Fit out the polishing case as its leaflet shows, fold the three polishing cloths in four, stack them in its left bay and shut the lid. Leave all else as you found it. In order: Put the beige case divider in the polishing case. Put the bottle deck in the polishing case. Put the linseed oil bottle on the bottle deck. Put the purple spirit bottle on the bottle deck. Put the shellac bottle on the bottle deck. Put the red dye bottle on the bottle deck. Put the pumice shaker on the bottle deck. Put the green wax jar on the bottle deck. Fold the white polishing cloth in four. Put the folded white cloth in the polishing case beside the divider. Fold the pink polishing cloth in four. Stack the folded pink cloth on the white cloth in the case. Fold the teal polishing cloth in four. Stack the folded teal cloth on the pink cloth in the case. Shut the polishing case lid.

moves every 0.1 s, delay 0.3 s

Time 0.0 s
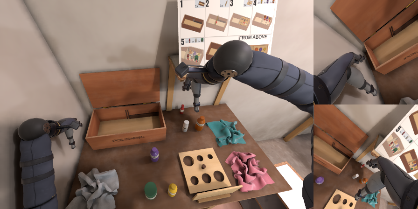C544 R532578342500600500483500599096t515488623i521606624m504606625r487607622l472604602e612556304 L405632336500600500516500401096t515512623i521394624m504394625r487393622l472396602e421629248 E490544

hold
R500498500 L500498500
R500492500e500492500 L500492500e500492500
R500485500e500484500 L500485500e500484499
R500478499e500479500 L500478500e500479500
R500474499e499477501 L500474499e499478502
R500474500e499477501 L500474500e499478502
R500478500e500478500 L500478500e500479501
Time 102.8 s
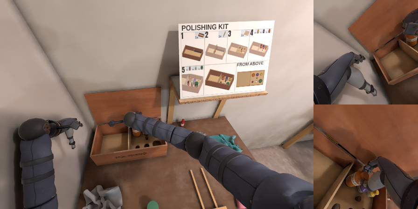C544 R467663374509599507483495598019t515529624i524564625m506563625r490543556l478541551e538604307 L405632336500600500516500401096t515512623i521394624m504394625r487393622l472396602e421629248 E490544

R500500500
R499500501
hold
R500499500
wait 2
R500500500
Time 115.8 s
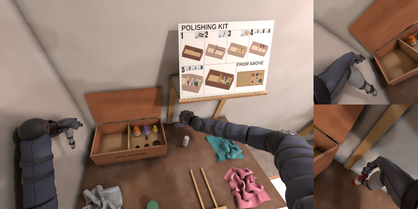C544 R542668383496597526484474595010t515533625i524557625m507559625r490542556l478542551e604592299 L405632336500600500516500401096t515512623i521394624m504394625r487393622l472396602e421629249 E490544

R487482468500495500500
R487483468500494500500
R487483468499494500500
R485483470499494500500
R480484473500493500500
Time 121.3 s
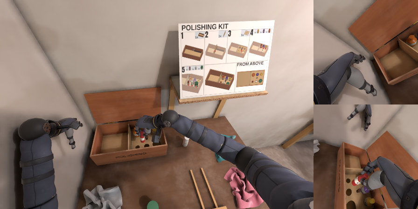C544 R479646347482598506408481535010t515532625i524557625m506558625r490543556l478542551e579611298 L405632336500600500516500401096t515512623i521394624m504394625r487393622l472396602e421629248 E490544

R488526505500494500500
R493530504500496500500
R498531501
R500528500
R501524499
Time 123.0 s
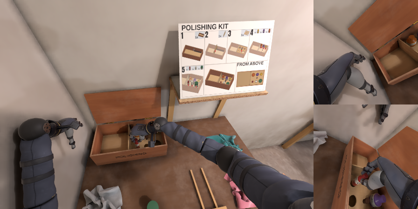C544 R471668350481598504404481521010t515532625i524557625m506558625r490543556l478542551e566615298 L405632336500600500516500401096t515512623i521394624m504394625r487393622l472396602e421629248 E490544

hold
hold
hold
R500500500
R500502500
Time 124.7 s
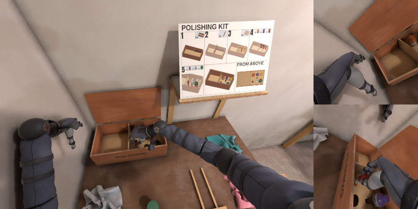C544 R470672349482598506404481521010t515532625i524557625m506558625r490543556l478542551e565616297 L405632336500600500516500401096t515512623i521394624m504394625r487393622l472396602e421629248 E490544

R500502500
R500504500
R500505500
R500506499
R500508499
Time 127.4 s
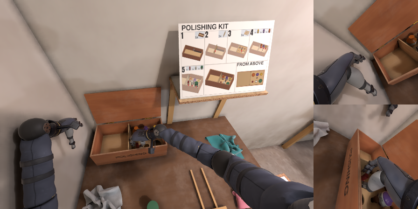C544 R470680349482598506404481521027t515525625i523568626m506568625r490540561l478540555e562617296 L405632336500600500516500401096t515512623i521394624m504394625r487393622l472396602e421629249 E490544

Rr500500502
Rr500500502
Rr500500502
Rr500500502
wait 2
R501485500
R501471500
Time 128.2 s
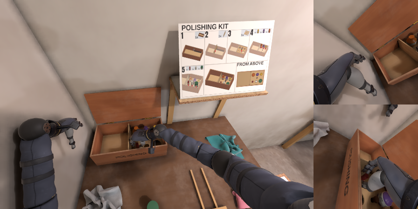C544 R470680349481598506404481521027t515526625i523568626m506568625r490540566l479539560e562617296 L405632336500600500516500401096t515512623i521394624m504394625r487393622l472396602e421629248 E490544

R500464500
R500468499
R500479500
hold
hold
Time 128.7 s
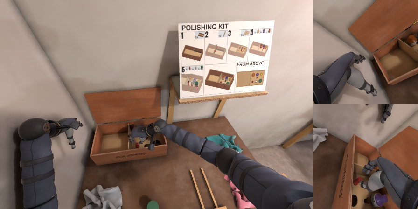C544 R470667349481598506404481521027t515526625i523568626m506568625r490540566l479539560e567615298 L405632336500600500516500401096t515512623i521394624m504394625r487393622l472396602e421629249 E490544

hold
R505499499500503499500t500497500i500503500m500503500
R512499498499507499500t500490500i500510500m500510500
R520498497498511498500
R526498496498513498500
R528498496498514498500
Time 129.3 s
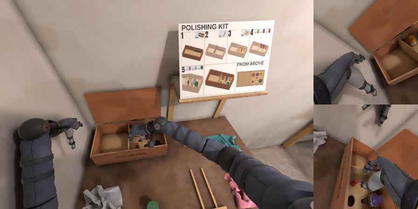C544 R472665349483598506405482524030t515524625i523569626m506569625r490540566l479539560e570615297 L405632336500600500516500401096t515512623i521394624m504394625r487393622l472396602e421629248 E490544

R528498496498515497500
R527497497498515497500
R527497497498515497500e518502486
R527497497498515497500
R528498497498515497500
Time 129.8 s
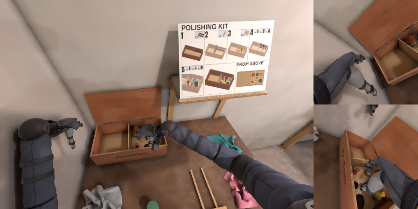C544 R486664347488599506413487548046t515516625i523577626m506578625r490540566l479539560e580618289 L405632336500600500516500401096t515512623i521394624m504394625r487393622l472396602e420629248 E490544

R531499498498514497500
R534500500498513497500
R538501505498512497500
R540502509498512498500
R542502511498511499500
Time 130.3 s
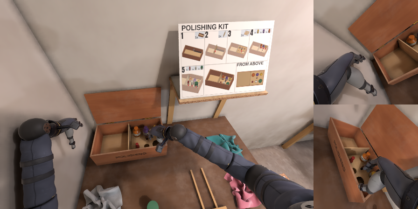C544 R502663346495600505429493570046t515516625i523578626m506578625r490540566l479539560e590618282 L405632336500600500516500401096t515512623i521394624m504394625r487393622l472396602e421629248 E490544

R543502511498510498500
R543502510498510498500
R542503511498511498500
R540506514498509499500
R538510517499507499500
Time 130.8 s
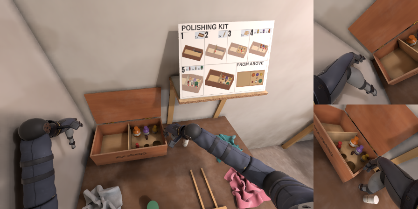C544 R524664351499600502445498583046t515516625i523578626m506578625r490540566l479539560e600614277 L405632336500600500516500401096t515512623i521394624m504394625r487393622l472396602e421629248 E490544

R535515518500505499500
R532519518500504500500
R520524512
R508527505
R500524500
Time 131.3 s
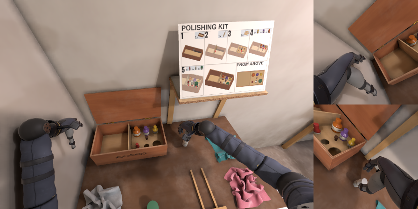C544 R545670359500600500457500590046t515516625i523578626m506578625r490540566l479539560e606611276 L405632336500600500516500401096t515512623i521394624m504394625r487393622l472396602e421629248 E490544

R499517499
R499509500
hold
R500500500
hold
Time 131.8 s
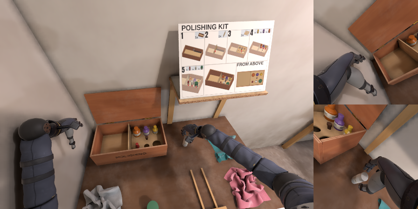C544 R549681361500600500458500591046t515516625i523578626m506578625r490540566l479539560e603613275 L405632336500600500516500401096t515512623i521394624m504394625r487393622l472396602e421629248 E490544

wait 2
Rt500508500i500493500m500495500
hold
Rt500507500i500493500m500495500
Rt500506500i500493500m500495500
Rt500505500i500493500m500495500
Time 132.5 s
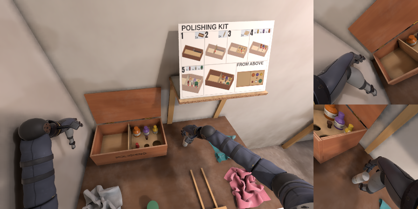C544 R548681361500600500458500591036t515522625i523572626m506574625r490540566l479539560e603613275 L405632336500600500516500401096t515512623i521394624m504394625r487393622l472396602e421629248 E490544

Rt500505500i500493500m500495500
Rt500500499i500498499m500495499
Rm500495500
Rm500495500
Rt501506499i500496499m500500499
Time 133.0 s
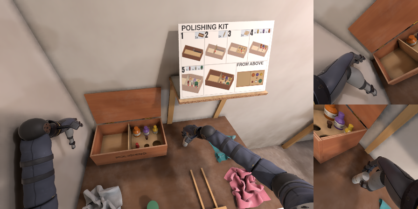C544 R548681361500600500458500591025t515526625i524566626m506567625r490540566l479539560e603613275 L405632336500600500516500401096t515512623i521394624m504394625r487393622l472396602e421629248 E490544

Rt501513498i499494499m500498499r500500498l500501498
Rt501519495i499491498m500495497r500500497l501500497
Rt501519495i499490497m500493497r500500497l501500497
Ri498489497m500492497r500500497l501500497
Ri498489497r500500497
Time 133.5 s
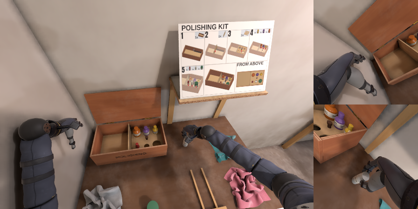C544 R548681361500600500458500591023t515527624i524565626m506565625r490540564l479539558e603613275 L405632336500600500516500401096t515512623i521394624m504394625r487393622l472396602e421629248 E490544

Rt502517495r500500497l500500498
Rt503517495r500500497l500500498
R500496499
R500488498r500501497l500501498
R498479494
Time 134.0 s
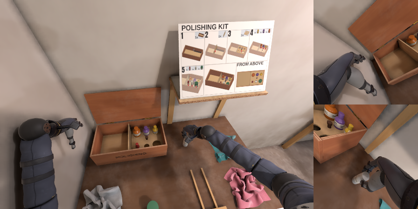C544 R548681361500600500458500591022t514527624i524564626m506565625r490540560l479539554e603613275 L405632336500600500516500401096t515512623i521394624m504394625r487393622l472396602e421629248 E490544

R494473487501499500500
R490471480501498500500r499501499l500501499
R487471477501498501500
R486472477501497501500
R485474477501497501500r500502499l500501499
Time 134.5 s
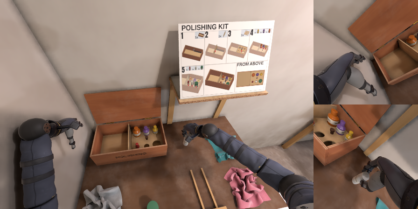C544 R546670356500600501457499590022t515527624i524565626m506565625r490541557l479541552e607611272 L405632336500600500516500401096t515512623i521394624m504394625r487393622l472396602e421629248 E490544

R481476479501496500500e506495499
R476477482500494500500
R472478485500492500500
R470479486500492500500
R471480485499492500500
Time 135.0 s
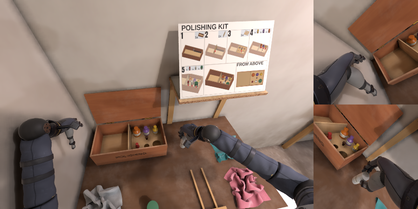C544 R536657345499600503451497587022t515527624i524565626m506565625r490543556l478542551e611608271 L405632336500600500516500401096t515512623i521394624m504394625r487393622l472396602e421629249 E490544

R471479485499492501500
R470482488500491501500
R468487494500489500500
R466491500500488500500
R466495505500487500500
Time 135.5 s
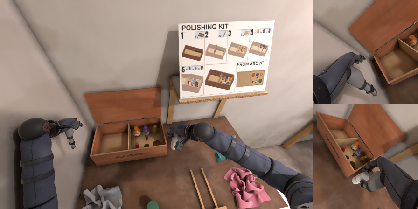C544 R520646337498600503438496578022t515527624i524565626m506565625r490543556l478542551e605611276 L405632336500600500516500401096t515512623i521394624m504394625r487393622l472396602e421629249 E490544

R467498508500487500500
R467499508500487500500
R467499508500487501500
R467499508500487501500
R470501511500487500500
